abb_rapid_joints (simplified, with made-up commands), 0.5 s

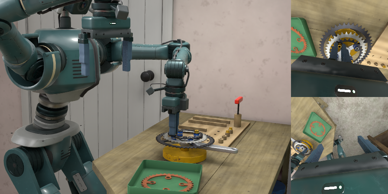R joints 147 57 -128 83 -63 106 -138, 436 -400 1206, 0 1 -100, -39 -92 0, 110. L joints 92 17 -96 93 91 -84 -105, 448 19 947, 0 0 -100, 0 100 0, 12. Torso joints 402. Base. Camera 945 -1261 1339, -42 89 -20, 90 43 1
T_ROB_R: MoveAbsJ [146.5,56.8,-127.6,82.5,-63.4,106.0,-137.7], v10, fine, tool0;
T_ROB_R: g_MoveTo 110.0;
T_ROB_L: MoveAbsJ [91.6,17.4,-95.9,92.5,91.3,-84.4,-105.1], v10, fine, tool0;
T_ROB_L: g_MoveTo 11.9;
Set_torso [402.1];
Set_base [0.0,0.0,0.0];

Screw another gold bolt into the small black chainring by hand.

T_ROB_R: MoveAbsJ [146.9,56.7,-128.3,82.5,-63.1,105.7,-137.8], v10, fine, tool0;
T_ROB_L: MoveAbsJ [91.7,17.3,-96.1,92.4,91.5,-84.3,-159.1], v10, fine, tool0;
T_ROB_L: g_MoveTo 0.0;
